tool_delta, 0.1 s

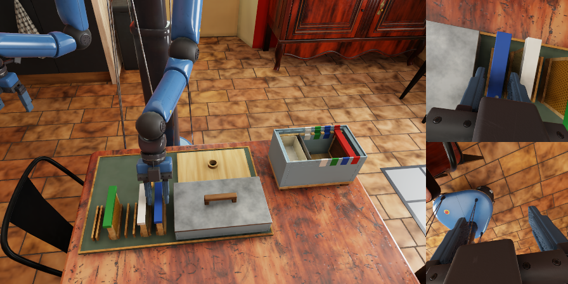R -666 641 802, 0 100 0, -100 0 8, 94. L -143 729 494, 5 90 -42, -99 0 -11, 38. Base. Camera 843, 2 70 71, 100 -2 0

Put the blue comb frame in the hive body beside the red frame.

R500500500 L500500499499500500462 B500500500
